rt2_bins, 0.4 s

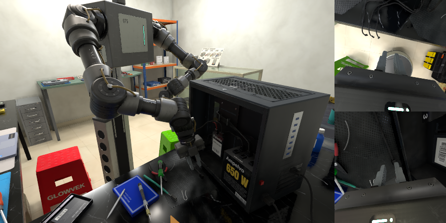R 539 -177 845, 25 13 -96, 70 66 27, 24. L 319 79 850, 34 -14 -93, -38 -93 0, 20. Base. Camera 730 -763 1321, -45 82 -36, 88 47 -2

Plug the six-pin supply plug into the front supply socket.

0 133 132 117 118 127 134 200 128 128 128 128 128 128 209 128 128 128
